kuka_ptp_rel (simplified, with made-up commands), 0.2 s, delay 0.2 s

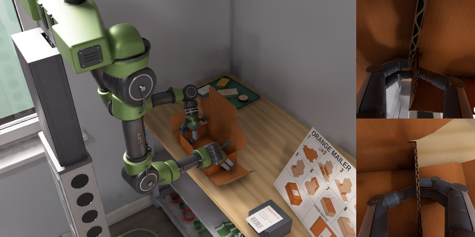R joints -8 -8 87 48 -50 63, 522 -109 14, 58 -1 -81, -1 -100 1, 0, tips 0 -2 123, 12 12 130, -12 11 132. L joints -5 8 76 41 -94 99, 450 118 19, -25 1 -97, 0 -100 -1, 0, tips 0 5 126, 12 -9 131, -12 -11 130. Torso joints 731. Base. Camera -287 -1188 1296, 37 70 -60, 86 -51 -6

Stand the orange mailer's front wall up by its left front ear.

R: PTP_REL {A1 0.20, A2 -0.23, A3 -0.27, A4 1.21, A5 0.71, A6 -1.47}
L: GRIP(0.1)
